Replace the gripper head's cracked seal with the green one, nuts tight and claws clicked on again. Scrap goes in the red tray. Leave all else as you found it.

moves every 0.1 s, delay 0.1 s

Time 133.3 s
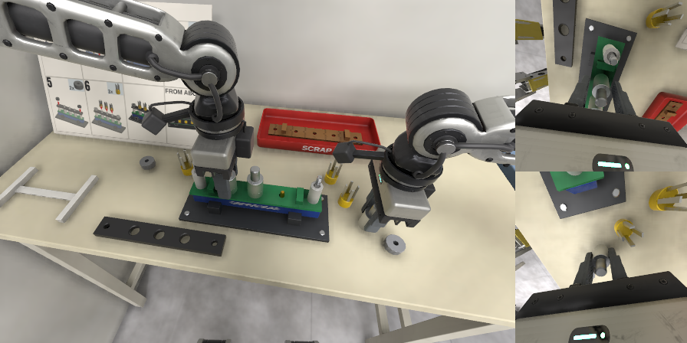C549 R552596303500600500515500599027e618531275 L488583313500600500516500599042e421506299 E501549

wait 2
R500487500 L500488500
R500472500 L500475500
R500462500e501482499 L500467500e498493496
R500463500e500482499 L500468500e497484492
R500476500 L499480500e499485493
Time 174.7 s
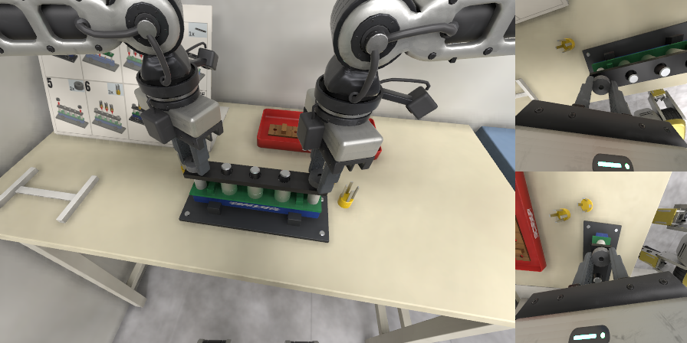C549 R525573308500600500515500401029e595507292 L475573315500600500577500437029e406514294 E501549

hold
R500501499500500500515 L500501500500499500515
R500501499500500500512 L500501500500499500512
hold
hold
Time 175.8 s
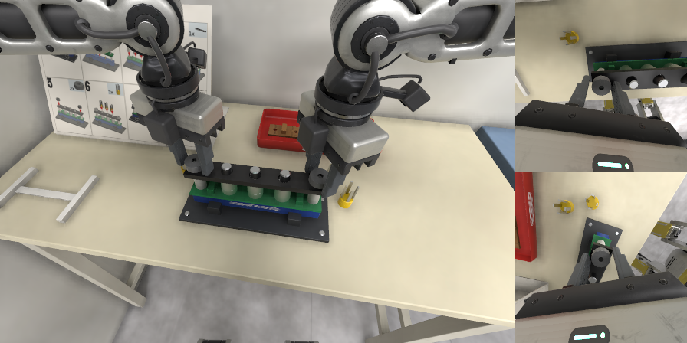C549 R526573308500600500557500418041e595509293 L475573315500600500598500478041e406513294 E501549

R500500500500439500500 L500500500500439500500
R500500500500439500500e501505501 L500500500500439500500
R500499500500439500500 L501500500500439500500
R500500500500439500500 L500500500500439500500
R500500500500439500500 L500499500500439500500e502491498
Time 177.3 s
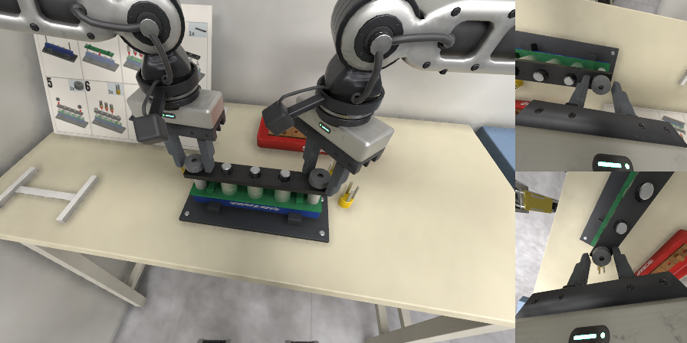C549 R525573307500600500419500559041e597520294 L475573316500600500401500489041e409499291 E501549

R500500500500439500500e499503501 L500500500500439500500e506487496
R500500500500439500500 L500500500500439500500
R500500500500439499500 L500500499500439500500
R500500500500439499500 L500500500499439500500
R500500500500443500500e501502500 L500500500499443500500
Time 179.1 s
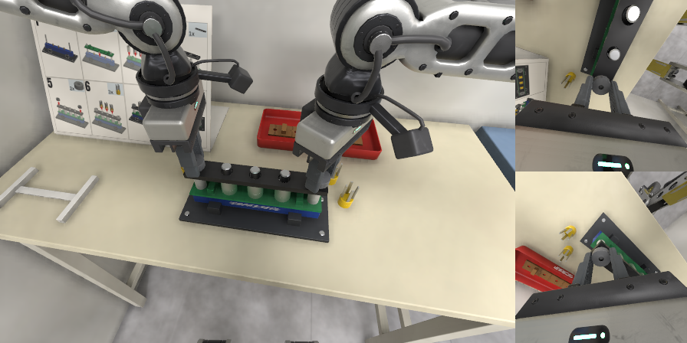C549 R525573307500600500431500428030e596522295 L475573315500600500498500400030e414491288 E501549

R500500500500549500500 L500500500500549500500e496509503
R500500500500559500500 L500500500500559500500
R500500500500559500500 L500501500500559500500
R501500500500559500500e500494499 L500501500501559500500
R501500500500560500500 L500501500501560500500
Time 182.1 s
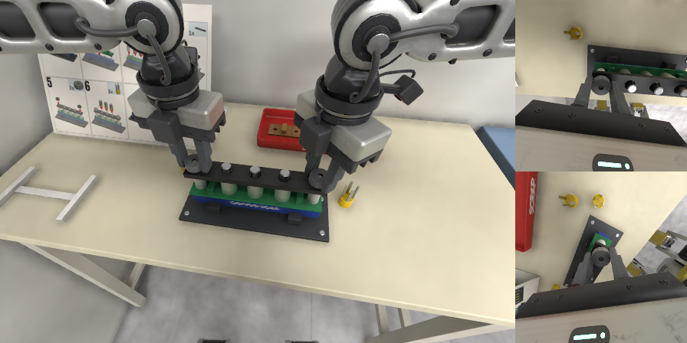C549 R525573308500600500546500411030e596509292 L475573315500600500594500466031e406513294 E501549

hold
hold
R501500499500513500500 L500501500500514500500
R501500499500524500500 L500501500500526500500
R501500500500520500500 L500501500500520500500
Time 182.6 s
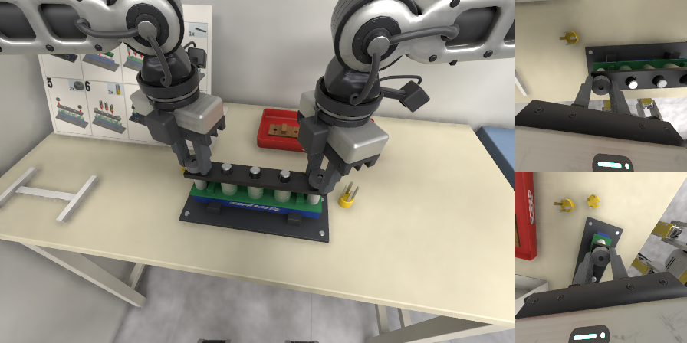C549 R525573308500600500530501405029e595508292 L475573315500600500585500448029e406514294 E501549

hold
L500501500500503500500
hold
hold
R501500499499503499517 L500501500500502500517
hold
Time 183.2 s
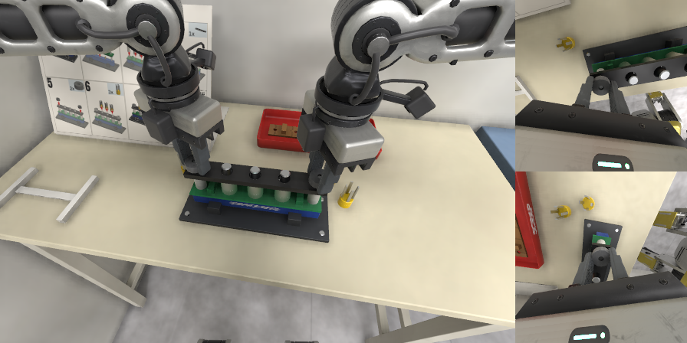C549 R525573308500600500524500403031e595508292 L475573316500600500583500444034e406514294 E501549

L500500500500502500500
hold
hold
L500500500
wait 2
R500491500 L500491500
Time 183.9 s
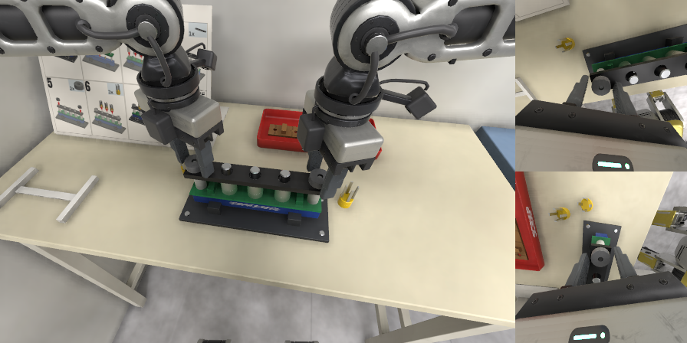C549 R525573307500600500522499402046e595508292 L475573315500600500582500442046e406514294 E501549

R500483501500497500500 L499482501500497500500
R502481504501482501500 L496481505500479500500
R505486507500465500500 L492486512500458500500e498489495
R510493514500451500500 L487496521500447500500e497492495
R514498521500444500500 L483506527500443500500e496499497
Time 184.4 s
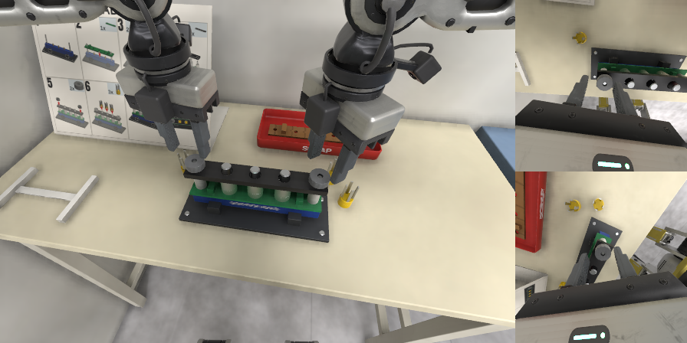C549 R528566311500600500562500422046e597507291 L472566320500600500599500490046e405509292 E501549

R515502524500441500500 L482517528500442500500e497506500
R515507522500440500500 L484525525500442500500e498508501
R514513520500440500500e506513500 L487528521500443500500e500508502
R513517518501440500500e504512500 L489526518500444500500e501508503
R511520516501440500500 L491521514500447500500e502506503
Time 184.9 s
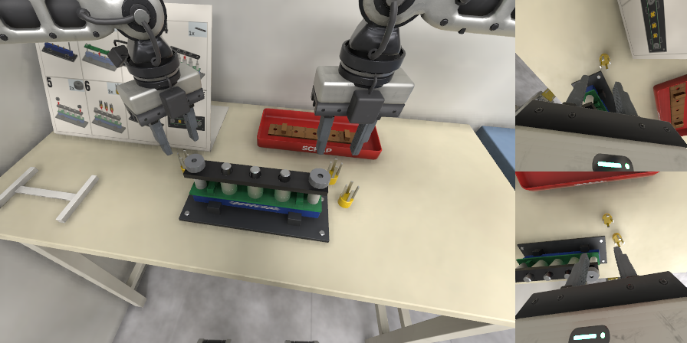C549 R536571323500600500595500530046e600514291 L463579334500600500549500587046e404513293 E501549

R510522515501440500500 L493516510500452500500
R509521513500442500500 L497508505501470500500
R508519512500446500500 L499503502
R506515510501452500500 L500500500500499500500
R504511507501460500500
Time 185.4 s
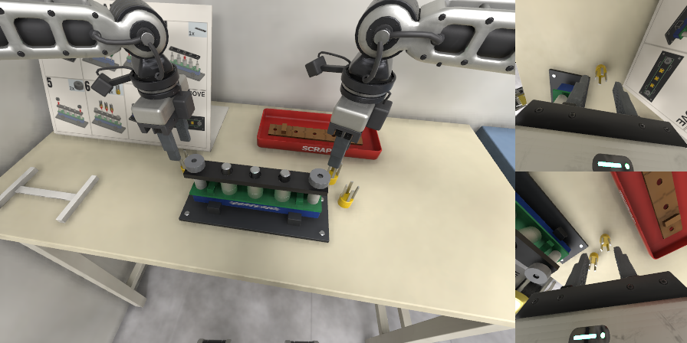C549 R540581329500600500529500596046e601522291 L462582336500600500515500599046e404514293 E501549

R502506504500477500500
R501502501500492500500
hold
hold
R500514500 L500514500
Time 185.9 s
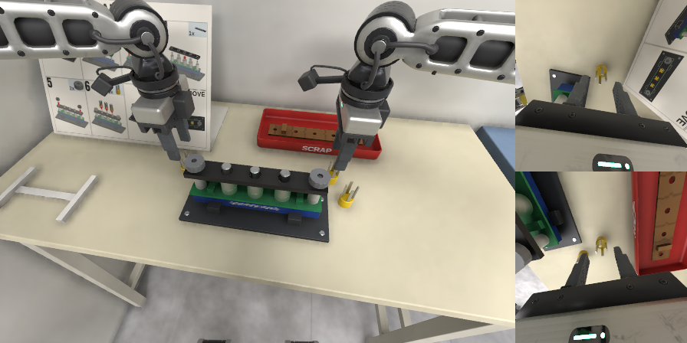C549 R540582330500600500516500599046e602523291 L462582336500600500516500599046e404514294 E501549

R501528500e498509502 L500529500
R501534500 L500535500
R500530500 L500530500
R500523499 L500522500
R500515500 L500516500
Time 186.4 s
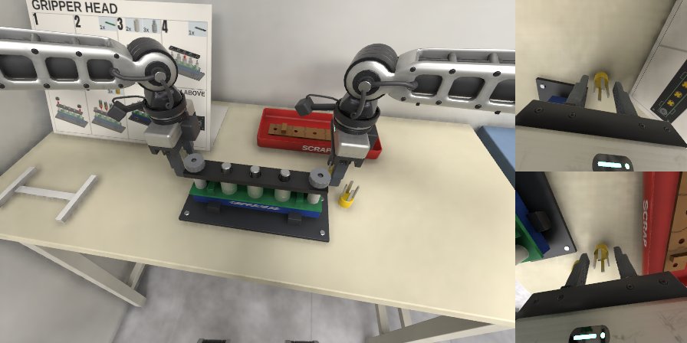C549 R541597329500600500516500599046e601529292 L462597336500600500516500599046e406521295 E501549

R500508501 L500508500
hold
L500500500
hold
R500500499500500500460
R500500500500500500460
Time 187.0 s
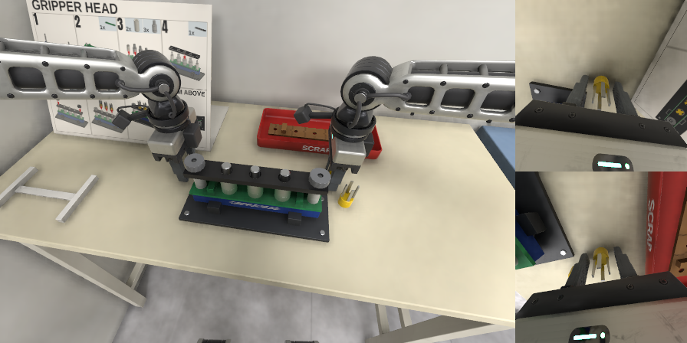C549 R541599330500600500516500599031e601530292 L462599335500600500516500599046e406522296 E501549

R500500500500500500469
hold
hold
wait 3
R500485500
R500470500
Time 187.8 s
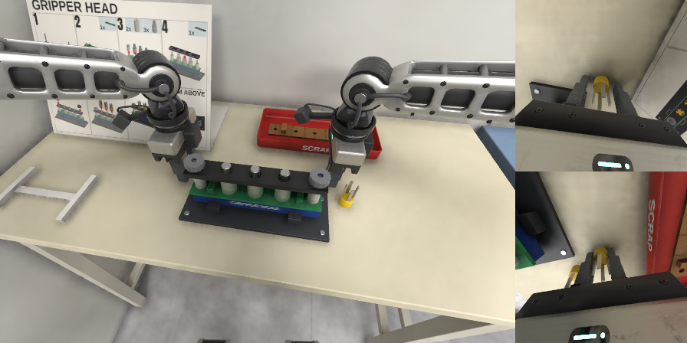C549 R541598329500600500516500599025e601529292 L462599335500600500516500599046e406522296 E501549

R500461500
R500461500
R500474500
hold
hold
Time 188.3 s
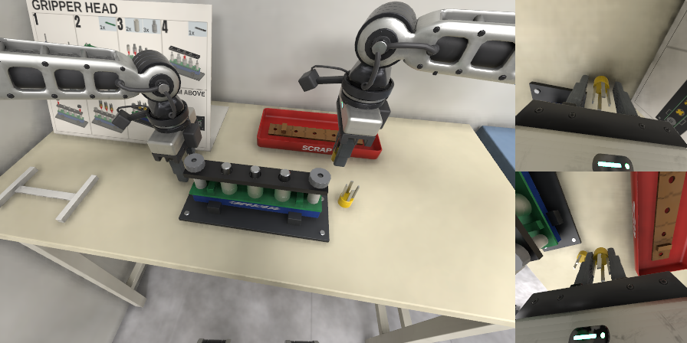C549 R541582329500600500516500599025e602523291 L462599336500600500516500599046e406522296 E501549

hold
R490493496
R479486491
R467478486
R460473482e476483513
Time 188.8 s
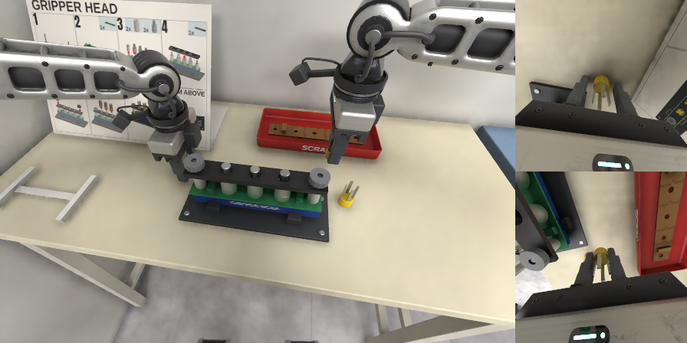C549 R533577326500600500516500599025e597520294 L462599335500600500516500599046e406522296 E501549

R455471480e470479514
R452473479
R451483478
R453493479
R461498483
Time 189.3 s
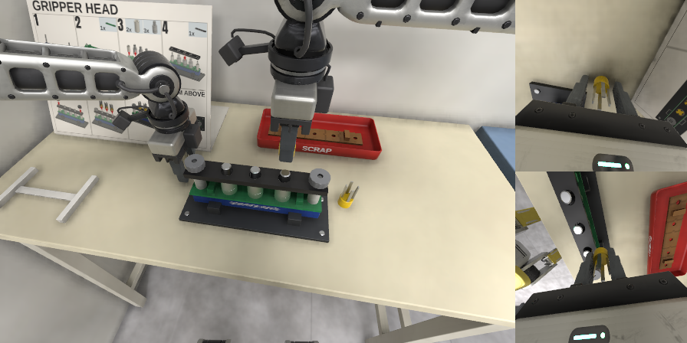C549 R508566315500600500516500599025e578512301 L462599335500600500516500599046e406522296 E501549

R472499488
R485500494
R495500498
hold
hold
R501506500
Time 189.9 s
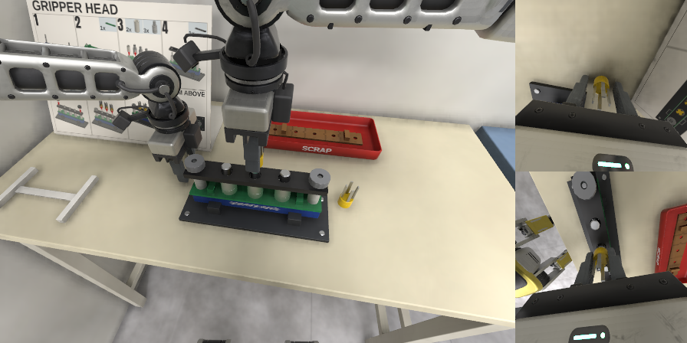C549 R500566312500600500516500599025e572512303 L462599335500600500516500599046e406522296 E501549

R501511500
R501512500
R500511500
R500510500
R500509500
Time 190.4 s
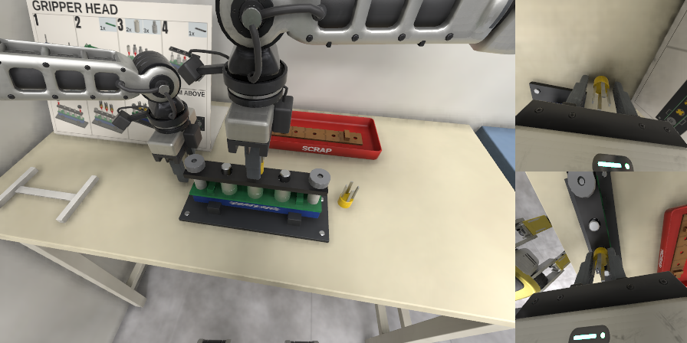C549 R500571312500600500516500599025e572515304 L462599335500600500516500599046e406522296 E501549

R500506500
R501505500
R501505500
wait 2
R501502500
R501499500
R501498500
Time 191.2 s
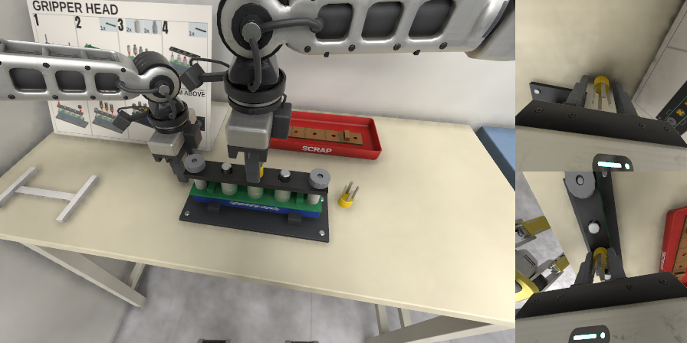C549 R500572312500600500516500599025e572515304 L462599335500600500516500599046e406522296 E501549

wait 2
R501498500500500500515 L500500500500500500460
L500500500500500500460
L500500500500500500460
L500500500500500500490
L500500500500500500490
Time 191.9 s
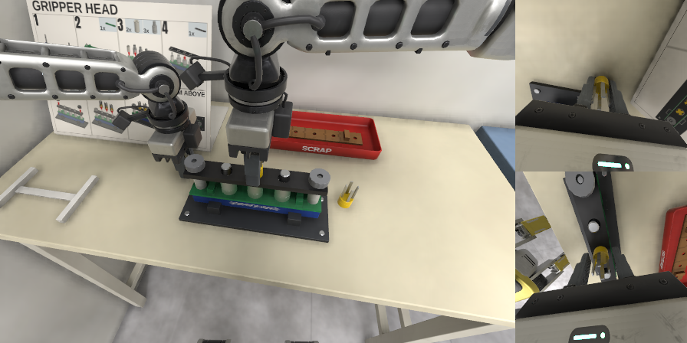C549 R500572312500600500516500599040e572515303 L462599336500600500516500599025e406522296 E501549

L500500500500500500490
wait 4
R500488500 L500486500
R500476500 L500471500
R500468500 L500461500
R500468499 L500461499e498481495
R500479500 L500475499e500485497
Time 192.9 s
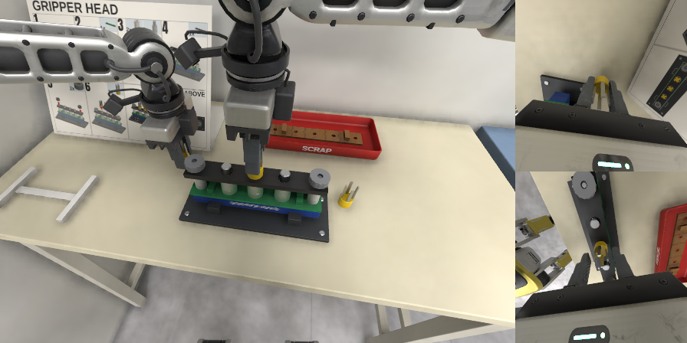C549 R500561312499600500516500599040e572509302 L462587336500600500516500599025e404516294 E501549

R500493500 L500491500
hold
hold
R509496500500500499508
R520493501 L501498499
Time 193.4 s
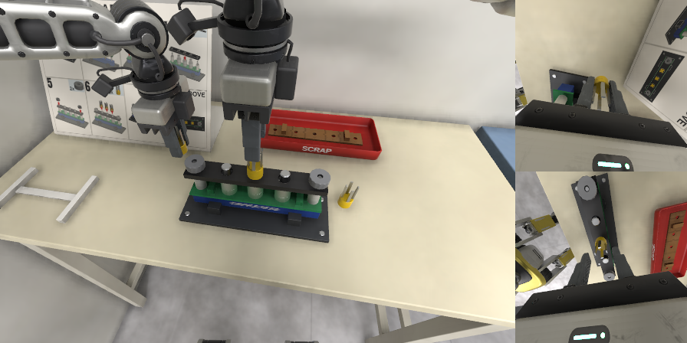C549 R501558312500600500516500599048e573508302 L462583336500600500516500599025e405514294 E501549

R533500503500500500500 L506491495
R543510504e542506487 L511482491
R550517504 L517472486
R552519504 L522467482
R550523503 L528469477
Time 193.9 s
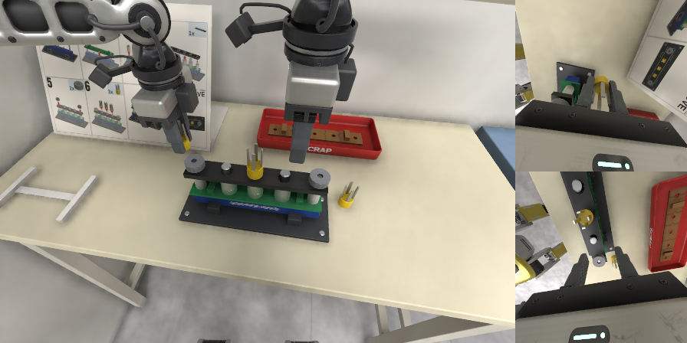C549 R524562314500600500516500599048e594512295 L469572330500600500516500599025e407509293 E501549

R547527503 L532477472
R538533503 L534488471
R529536503 L533497472
R521532502 L528501476e519491506
R515524501 L521501482
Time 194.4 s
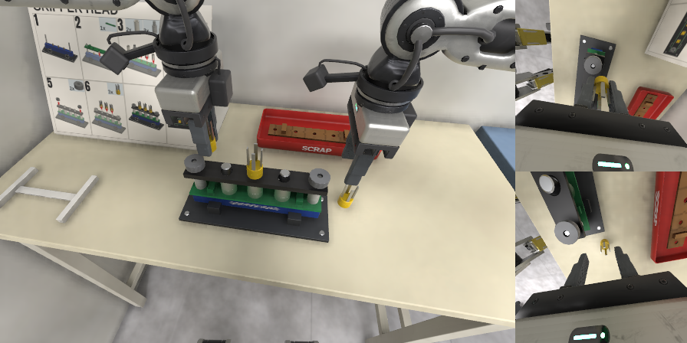C549 R542578315500600500516500599048e608522285 L484566317500600500516500599025e416503296 E501549

R507513500 L511501491
hold
hold
hold
R501514501 L500505499
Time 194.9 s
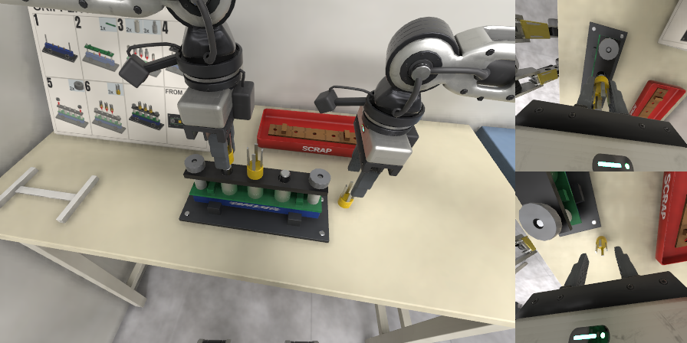C549 R545583315500600500516500599048e610524284 L488566313500600500516500599025e418502297 E501549

R501528501 L500511499
R500534500 L500513500
R499530500 L500510500
R500523500e500506501 L500509500
R500515500 L500508500
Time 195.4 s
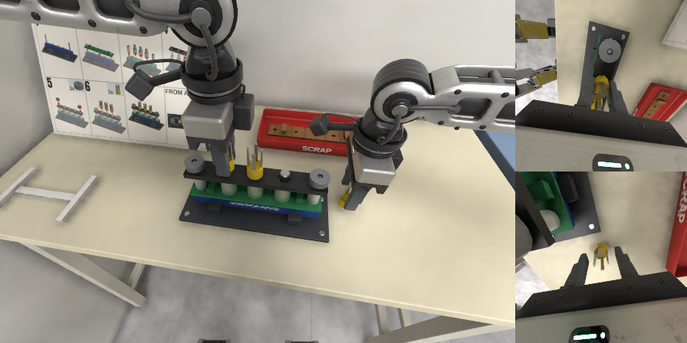C549 R545596315500600500516500599048e609530285 L488571313500600500516500599025e419505298 E501549

R500507500 L500506500
L500505500
hold
hold
L500502499
L500499499
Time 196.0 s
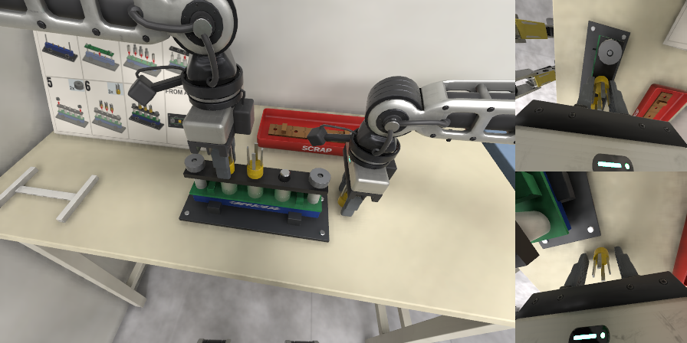C549 R545599315500600500516500599048e609530285 L488572313500600500516500599025e419505298 E501549

hold
hold
R500500500500500500460 L500498499500500500515
R500500500500500500460
R500500500500500500460
